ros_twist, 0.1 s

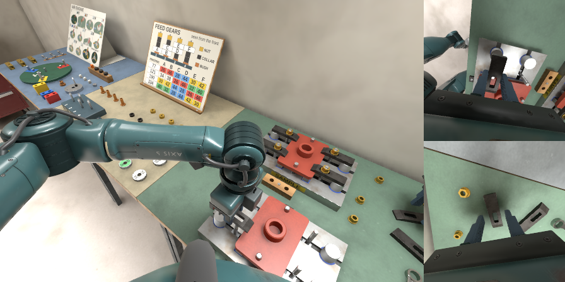R 347 -569 900, 0 0 -100, -97 25 0, 45. L 333 -65 974, 0 0 -100, 74 -67 0, 28. Base. Camera 112 -5 1407, 72 -4 -69, -5 -100 0

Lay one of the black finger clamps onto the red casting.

right_twist: {linear: {x: 0.000, y: 0.000, z: 0.000}, angular: {x: 0.00, y: 0.00, z: 0.00}}
right_gripper: {position: 0.045}
left_twist: {linear: {x: 0.002, y: -0.001, z: -0.043}, angular: {x: 0.00, y: 0.00, z: 0.00}}
left_gripper: {position: 0.015}
cmd_vel: {linear: {x: 0.000, y: 0.000}, angular: {z: 0.00}}
